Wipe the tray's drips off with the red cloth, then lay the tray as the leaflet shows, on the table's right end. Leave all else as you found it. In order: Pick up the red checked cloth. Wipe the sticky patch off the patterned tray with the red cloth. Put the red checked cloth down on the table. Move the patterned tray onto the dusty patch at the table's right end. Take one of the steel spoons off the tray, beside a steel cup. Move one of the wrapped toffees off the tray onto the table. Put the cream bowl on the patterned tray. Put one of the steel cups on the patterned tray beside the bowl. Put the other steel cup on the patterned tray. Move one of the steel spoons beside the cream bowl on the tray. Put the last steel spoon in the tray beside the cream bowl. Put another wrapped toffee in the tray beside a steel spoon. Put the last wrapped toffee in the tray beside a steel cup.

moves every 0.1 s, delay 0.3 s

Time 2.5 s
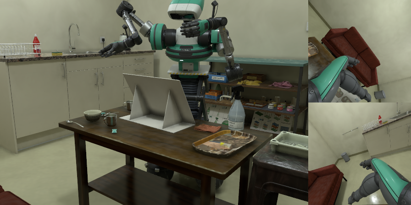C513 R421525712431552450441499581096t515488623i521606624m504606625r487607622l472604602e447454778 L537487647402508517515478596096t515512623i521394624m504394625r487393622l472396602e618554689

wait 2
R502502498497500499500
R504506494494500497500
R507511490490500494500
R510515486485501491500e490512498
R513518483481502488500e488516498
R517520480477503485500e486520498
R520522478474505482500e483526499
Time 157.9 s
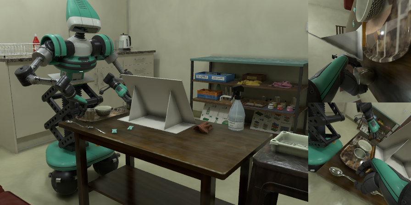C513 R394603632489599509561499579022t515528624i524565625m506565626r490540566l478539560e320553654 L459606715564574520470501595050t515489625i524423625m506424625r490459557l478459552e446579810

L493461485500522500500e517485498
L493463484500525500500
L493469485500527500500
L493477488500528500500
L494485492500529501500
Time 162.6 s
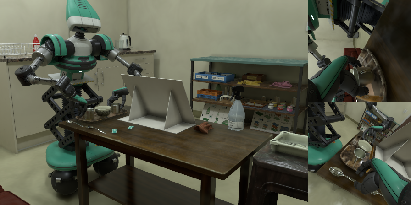C513 R394603632489599509561499579022t515528624i524565625m506565626r490540566l478539560e320553654 L436608694474574439592500461069t515497625i524413626m506414626r490460558l478459552e462562792

Lr500500504l500501504
Lr500500502l500500502
Lr500500502
L500499500
L500496500r500500501
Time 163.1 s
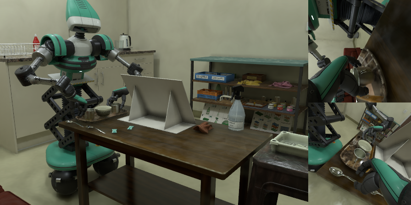C513 R394603632489599509561499579022t515528624i524565625m506565626r490540566l478539560e320553654 L436608694474574439592500461070t515496625i524411626m506411626r490460565l478461559e462562792

L500491500
L502485502
L505481505500498500500
L512477510500494500500
L519476515500490500500
L528477522500486500500e510487537
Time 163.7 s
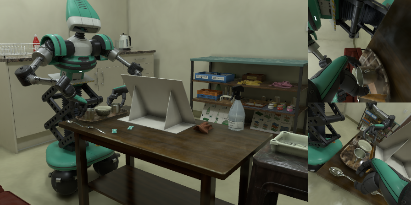C513 R394603632489599509561499579022t515528624i524565625m506565626r490540566l478539560e320553654 L437603694474574439592500461070t515496625i524411626m506411626r490460566l478461559e463561793

L535479527499482500500
L542481532499479500500
L545484534500478501500
L546485534500477500500
L543486532500478500500e496478544
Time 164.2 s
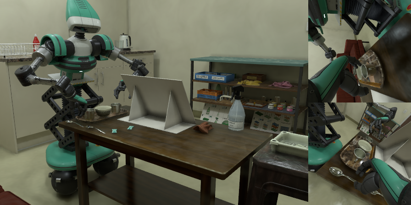C513 R394603632489599509561499579022t515528624i524565625m506565626r490540566l478539560e320553654 L451592704489574434599500484070t515496625i524411626m506411626r490460566l478461559e467556808

L537488528500481500500e496478536
L530490523500485500500
L521494516500490500500
L514496510500493500500
L507498505
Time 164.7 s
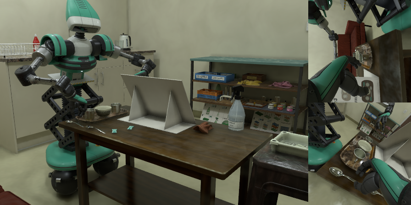C513 R394603632489599509561499579022t515528624i524565625m506565626r490540566l478539560e320553654 L473585720514574434598500521070t515496625i524411626m506411626r490460566l478461559e466546831

hold
hold
hold
R499503501 L500499500
R499507501
R498512502
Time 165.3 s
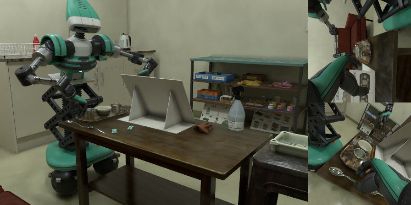C513 R394603632489599509561499579022t515528624i524565625m506565626r490540566l478539560e320553654 L478584724519574436596500529070t515496625i524411626m506411626r490460566l478461559e464543837

R498515503 L500500500
R497518503
R497518503499500501500
R498515502
R499512501
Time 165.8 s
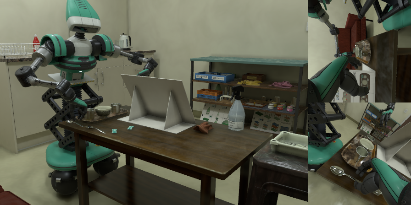C513 R394609633489599509561499579022t515528624i524565625m506565626r490540566l478539560e320554655 L478584724519574436596500529070t515496625i524411626m506411626r490460566l478461559e464543837

R499507501
R499504501
hold
R500502500500500500500
Rt500503500i500497500m500498501
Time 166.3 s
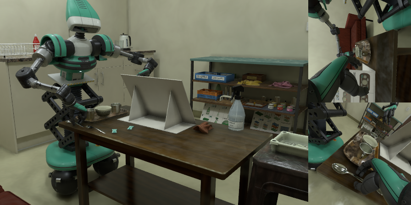C513 R393615634489599508561500579022t515528624i524565625m506565625r490540566l478539560e320556656 L478584724519574436596500529070t515496625i524411626m506411626r490460566l478461559e464543837

Rt500505500i500495500m500496501
R499502500i500495500
Rt500504500i500494500m500495500
Rt500504500i500494500m500495500
Rt500504500i500494500
Rt500504500i500494500m500496501
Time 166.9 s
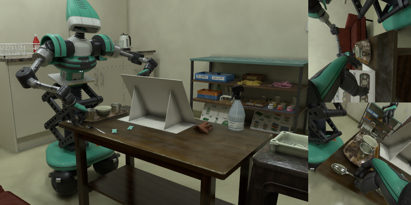C513 R393615634489599508561500579013t515533624i524560626m506561625r490540566l478539560e320556656 L478584724519574436596500529070t515496625i524411626m506411626r490460566l478461559e464543837

Rt500499500i500494500m500496501
Rt500503499i499498499m500501500
Rt501508497i499497498m500500499r500500498l501500498
Rt501512497i498497498m500500499r501500497
Rt501511497i500499498l501501497
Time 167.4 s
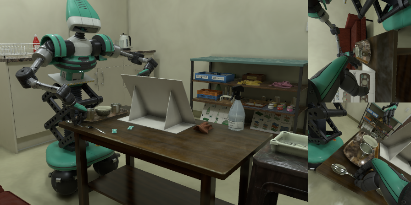C513 R393615634489599508561500579006t515534625i525553627m507555625r490540566l478539560e320556656 L478584724519574436596500529070t515496625i524411626m506411626r490460566l478461559e464543837

Rt501511497i500498498m499497500r500500497l501501497
Rt502510497i499496498r500500497
Ri499495498r500500497l500500498
Rt500504499m500499500r500500497l500500498
R500499499l500500498
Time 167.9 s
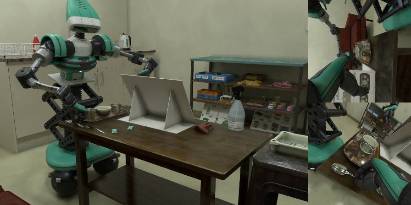C513 R393615634489599508561500579000t515539624i524553625m506555624r490540563l479540556e319556656 L478584724519574436596500529070t515496625i524411626m506411626r490460566l478461559e464543837

R500497500r500501497l500501498
R500492500500501500500i499497499m500499500l500501498
R501486501500502500500r500501498l500501498
R502478501500505501500t501501500i499498499m501500500r499501499
R504471502500508503500t500499501i500498500m500501501r499501500l500500501e492488495
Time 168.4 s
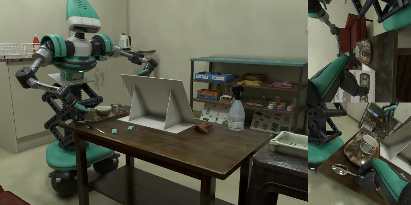C513 R393614634489599508561500579000t515543623i524551625m506553624r490541558l479541553e320556656 L478584724519574436596500529070t515496625i524411626m506411626r490460566l478461559e464543837

R507463503499513504500r500501502
R510459504499518505500t500501500r500500502l501499502
R515460506499523506500t501502499i499497499m500499500r500500502l501499502
R520465508499526507500t501503499
R527473510499527508500t501503499
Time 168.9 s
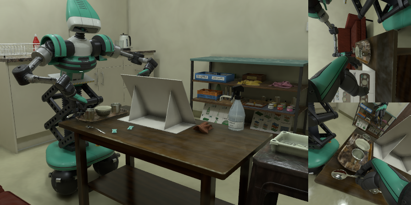C513 R395601635486599509572504570000t515541624i524551626m506554625r490542558l478541553e316552654 L478584724519574436596500529070t515496625i524411626m506411626r490460566l478461559e465543837

R531482511499527508500t501504499i499497499m500499499
R536490513499527509500t501505499m500498499r500500499l500501499
R538496515499527509500t501504499m500499500
R538500516499527509500t501504499m500499500
R536502516499527509500t501505498i499496498r500501498l500500499
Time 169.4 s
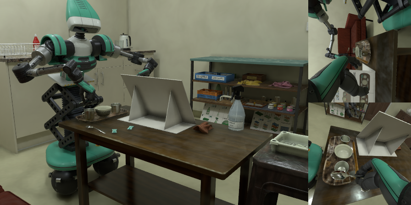C513 R407586640478596515594517531000t515542624i524551625m506553624r490542560l479540554e318548652 L478584724519574436596500529070t515496625i524411626m506411626r490460566l478461559e465543837

R532507518499527508500t501506498i499495498m500498499l500500498
R527512520498527508500r500501498
R520518522498527508500r500501498
R514522523498525508500l500501499
R508523521499521507500e509508506
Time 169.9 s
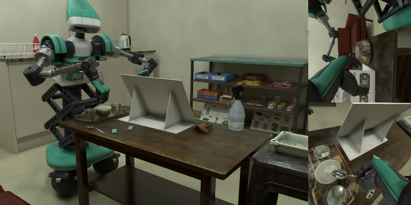C513 R425588648472592526593532485000t515542623i524550625m506552624r490542558l478541552e332552652 L478584724519574436596500529070t515496625i524411626m506411626r490460566l478461559e465543837

R504521519499517505500
R501516514499513504500
R500512510500508503500t501503499i499497499m500499500
R500505504500504501500t501501499i499498499m500501500r500499502l501499502
Rr500499503
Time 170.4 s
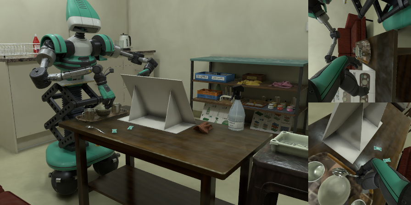C513 R430598659473590535577542451000t515542623i524550625m506552624r490543556l478542551e339556655 L478584724519574436596500529070t515496625i524411626m506411626r490460566l478461559e465543837

Rr500499503l501499503
Rt501502500m500499500
Rr500499501
R501501501498500501500
R503503502497501503500
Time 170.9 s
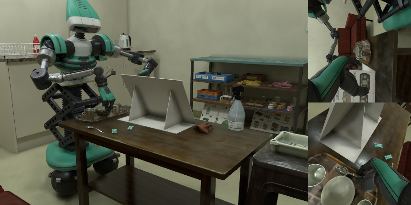C513 R430600661473589536573543447000t515541623i523550625m506553624r490542559l479541554e340558656 L478584724519574436596500529070t515496625i524411626m506411626r490460566l478461559e464543837

R505506503496502503500
R506509503495502503500
R505512504495501503500
R504513505496501503500r500500501
R503512504l500499501
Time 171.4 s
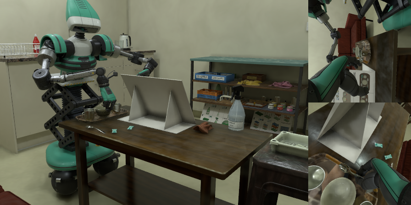C513 R432602661471590533570543444000t515541624i523550625m506552625r490541560l479541554e342558656 L478584724519574436596500529070t515496625i524411626m506411626r490460566l478461559e464543837

R502510503
R500507502
R500504501
R500502500t501500500i500501500m500502500r500500501l501500501
Rt500495500i501506500m500505500r500499503l500500502
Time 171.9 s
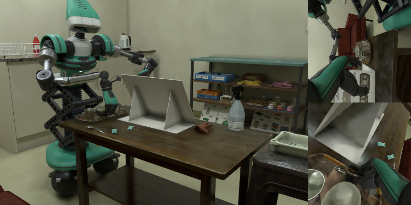C513 R433608663468590529568543441000t515541624i523550625m506552625r490541561l478540555e346560658 L478584724519574436596500529070t515496625i524411626m506411626r490460566l478461559e464543837

Rt500492501i501509501m500508501r500498504
Ri500508501l500500502
Ri500505500r500500502l500500502
Rm500501500
Rr500501501
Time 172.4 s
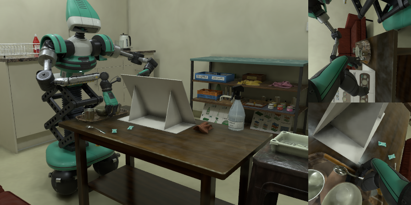C513 R433609663468590529568543441007t515536624i524557626m506558625r490540564l478540557e346561659 L478584724519574436596500529070t515496625i524411626m506411626r490460566l478461559e464543837

Rl501500501
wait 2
R500498500l500499500
R499496500
R499492498
R498489496
R496483494500501500500
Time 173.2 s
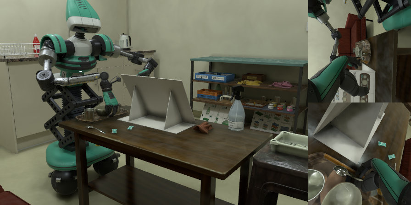C513 R433609663468590529568543441012t515533625i524560625m506560625r490540566l479539559e346561659 L478584724519574436596500529070t515496625i524411626m506411626r490460566l478461559e464543837

R493477492499503500500t500498500i500502500m500502500
R489471488498506501500t500495500i500505500m500505500
R486468485497510501500
R486467478495514501500e493485490
R487471472494518502500e496485491
